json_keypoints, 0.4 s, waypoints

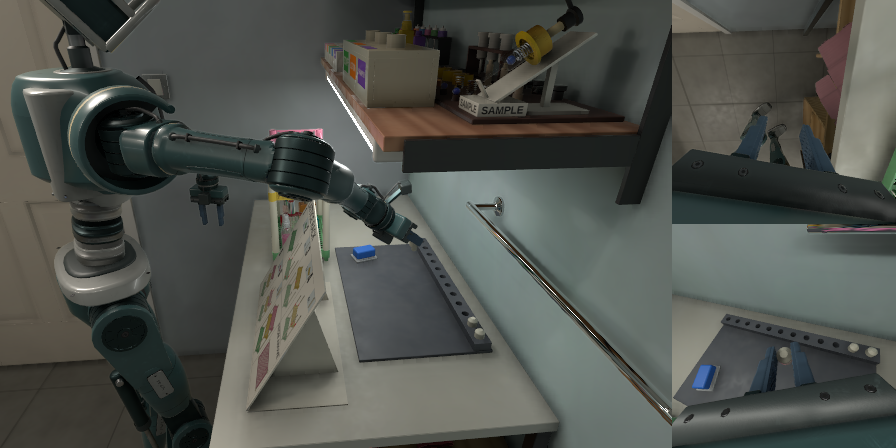R 595 -370 192, 78 -6 -63, -4 -100 5, 20. L 331 270 62, 0 0 -100, 70 -71 0, 46. Base. Camera -88 -990 670, 53 73 -44, 81 -59 0
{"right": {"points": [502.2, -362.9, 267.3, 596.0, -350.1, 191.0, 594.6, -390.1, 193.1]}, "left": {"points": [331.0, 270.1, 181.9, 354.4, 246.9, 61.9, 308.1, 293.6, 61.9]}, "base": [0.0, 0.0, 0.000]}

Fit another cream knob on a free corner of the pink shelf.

{"right": {"points": [442.4, -271.3, 340.5, 524.5, -237.9, 259.1, 530.6, -257.0, 259.8]}, "left": {"points": [330.9, 270.0, 182.0, 354.4, 246.8, 62.0, 308.1, 293.5, 62.0]}, "base": [0.0, -0.2, 0.000]}
